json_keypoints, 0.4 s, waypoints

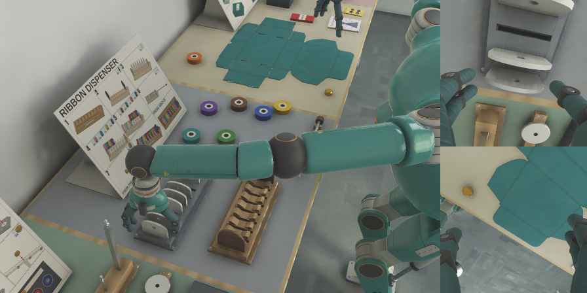R 379 -402 983, 0 0 -100, 57 -82 -1, 126, tips 0 -75 146, 12 74 147, -12 74 147. L 658 481 836, 2 -1 -100, -100 -8 -2, 92, tips 0 54 145, 12 -55 146, -12 -54 147. Base. Camera 284 1079 1750, 23 -69 -68, -95 -31 -1
{"right": {"points": [379.7, -402.0, 1103.3, 337.6, -341.6, 983.6, 421.2, -461.4, 982.9], "thumb": [0.0, -74.9, 145.6], "index": [11.5, 73.7, 146.7], "middle": [-11.5, 73.7, 146.7]}, "left": {"points": [655.6, 482.5, 956.5, 602.3, 476.5, 835.5, 713.4, 485.9, 837.5], "thumb": [0.0, 54.1, 145.3], "index": [11.5, -54.6, 146.3], "middle": [-11.5, -54.3, 147.0]}, "base": [0.0, 0.0, 0.000]}

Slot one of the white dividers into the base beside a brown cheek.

{"right": {"points": [379.8, -402.0, 1103.2, 337.7, -341.6, 983.6, 421.3, -461.4, 982.9], "middle": [-11.5, 73.6, 146.8]}, "left": {"points": [655.6, 482.6, 956.6, 618.5, 478.0, 835.9, 697.2, 484.7, 837.3], "thumb": [0.0, 40.2, 144.8], "index": [11.5, -35.6, 146.3], "middle": [-11.5, -54.6, 147.0]}}
